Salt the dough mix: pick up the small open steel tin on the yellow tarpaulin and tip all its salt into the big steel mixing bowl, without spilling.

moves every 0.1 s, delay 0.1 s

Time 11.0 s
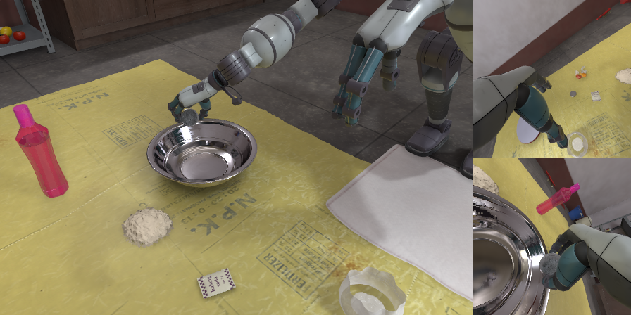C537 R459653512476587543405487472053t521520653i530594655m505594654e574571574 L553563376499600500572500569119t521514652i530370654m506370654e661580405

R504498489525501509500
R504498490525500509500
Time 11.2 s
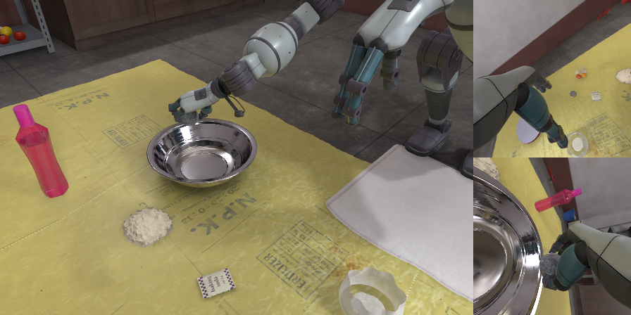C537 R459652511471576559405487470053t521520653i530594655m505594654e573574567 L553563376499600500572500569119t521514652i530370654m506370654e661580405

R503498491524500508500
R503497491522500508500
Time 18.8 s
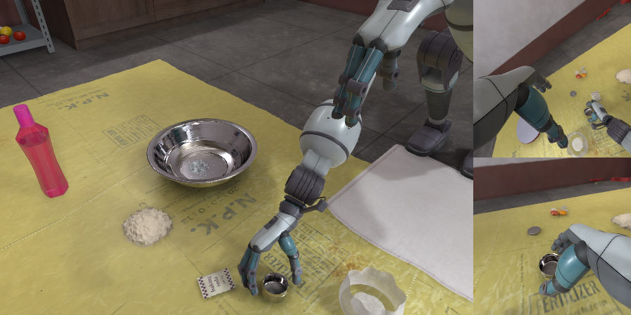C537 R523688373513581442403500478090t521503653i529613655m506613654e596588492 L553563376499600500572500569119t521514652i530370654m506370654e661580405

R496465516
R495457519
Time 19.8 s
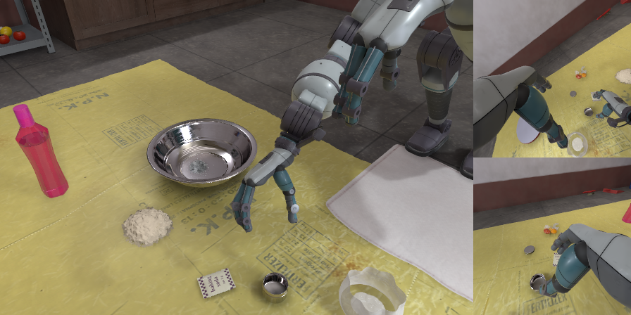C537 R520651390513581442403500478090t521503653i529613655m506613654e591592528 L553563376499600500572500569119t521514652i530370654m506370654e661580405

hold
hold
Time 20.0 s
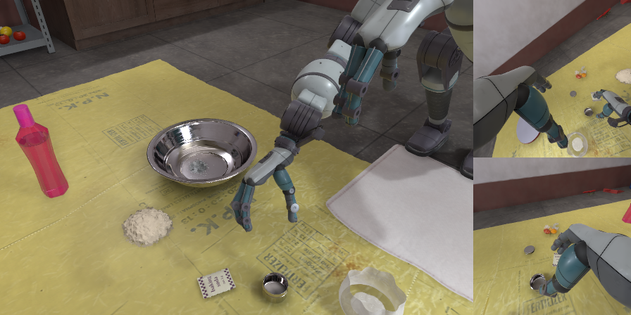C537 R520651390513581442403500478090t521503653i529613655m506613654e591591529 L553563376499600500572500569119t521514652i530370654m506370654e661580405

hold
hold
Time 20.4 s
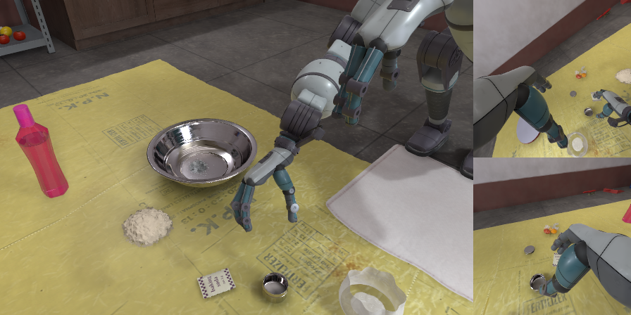C537 R520651390513581442403500477090t521503653i529613655m506613654e591591529 L553563376499600500572500569119t521514652i530370654m506370654e661580405

hold
hold
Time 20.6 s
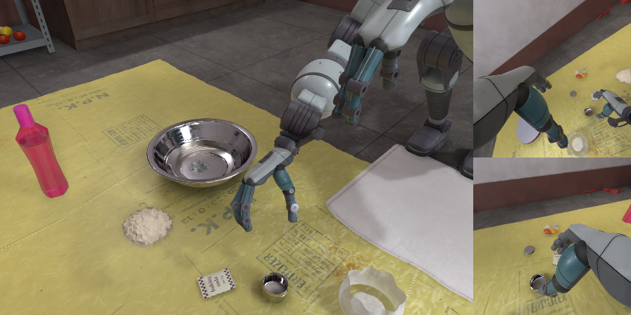C537 R520651390513581442403500477090t521503653i529613655m506613654e591591529 L553563376499600500572500569119t521514652i530370654m506370654e661580405

done
